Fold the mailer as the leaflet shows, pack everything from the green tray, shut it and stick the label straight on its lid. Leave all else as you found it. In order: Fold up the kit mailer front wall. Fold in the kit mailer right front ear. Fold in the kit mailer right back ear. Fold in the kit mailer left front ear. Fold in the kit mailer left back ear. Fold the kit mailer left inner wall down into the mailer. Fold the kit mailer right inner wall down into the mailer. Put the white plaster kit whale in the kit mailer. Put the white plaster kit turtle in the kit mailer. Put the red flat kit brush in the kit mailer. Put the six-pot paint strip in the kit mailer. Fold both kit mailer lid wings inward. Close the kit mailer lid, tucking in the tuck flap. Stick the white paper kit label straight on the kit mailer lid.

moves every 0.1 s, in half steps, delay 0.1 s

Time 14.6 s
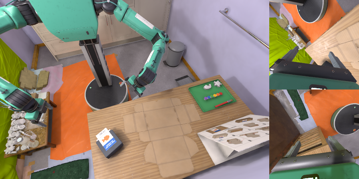C557 R365681323500600500497500600100e295584367 L480682364445583505563545437110e540646450

L441514452487530491500e476470416
L446512455487530488500e476462416
L454510459488530487500e476460422
L464506462486530485500e476456428
L472504462486528485500e475452432
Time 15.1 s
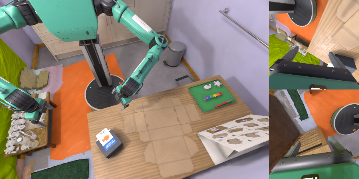C557 R365681324500600500497500600100e294584367 L465686351455589510544532416110e534638428

L481502461488526484500e474452439
L488500465489524482500e474448442
L494498465488524481500e474448448
L501496466489522482500e476444452
L505494470490518481500e476448457
